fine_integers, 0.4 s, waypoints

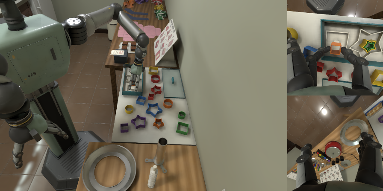R 439 -205 356, 0 0 -100, 0 100 0, 126, tips 0 -75 145, 23 74 147, 0 74 147, -23 74 147. L 248 488 88, -10 -18 -98, -62 78 -8, 24, tips 0 23 145, 23 -97 134, 0 -18 147, -23 -93 137. Base. Camera 860 -241 896, -41 58 -70, 79 62 5
43867,-20487,35576,-8,-31399,12,12610,0,-7530,14509,2303,7363,14674,0,7363,14674,-2303,7363,14674,24805,48833,8797,9641,-28211,2091,2417,0,2343,14529,2303,-9745,13377,0,-1844,14713,-2303,-9325,13661,0,0,0

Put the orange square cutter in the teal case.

43962,-20458,35542,2,-31408,5,12610,0,-7528,14510,2303,7360,14675,0,7360,14675,-2303,7360,14675,24409,48633,8252,9751,-28174,2074,936,0,1939,14438,2303,-9770,13371,0,-1230,14557,-2303,-9291,13685,3,-1,-2
